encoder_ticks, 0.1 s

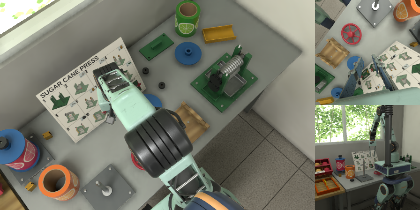R joints -33 15 -37 121 13 47 15, 424 2 1012, 2 1 -100, 44 90 1, 34. Torso joints 386. Base. Camera 27 136 1982, 32 -25 -91, -62 -78 -1
1671,2215,1627,3424,2192,2580,2215,34,386,0,0,2048

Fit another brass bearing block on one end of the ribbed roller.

1680,2227,1663,3417,2204,2569,2131,34,386,0,0,2048
